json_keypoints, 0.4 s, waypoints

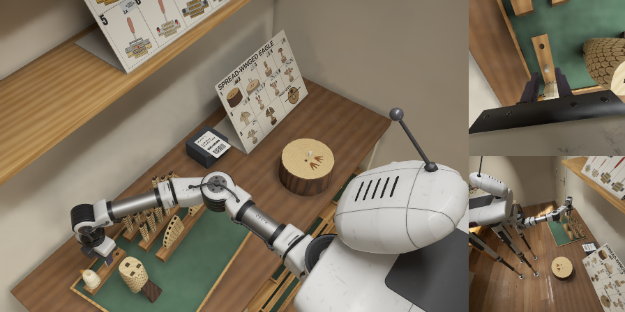R 835 247 936, 0 -1 -100, -99 -11 0, 30. Base. Camera 118 504 2209, 39 -49 -78, -79 -61 -1
{"arm": {"points": [835.2, 248.1, 1055.9, 860.0, 249.9, 935.8, 809.9, 244.3, 936.0]}, "base": [0.0, 0.0, 0.000]}

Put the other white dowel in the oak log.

{"arm": {"points": [835.5, 246.1, 1025.7, 861.0, 250.3, 905.8, 810.9, 244.7, 905.6]}, "base": [0.0, -0.1, 0.000]}
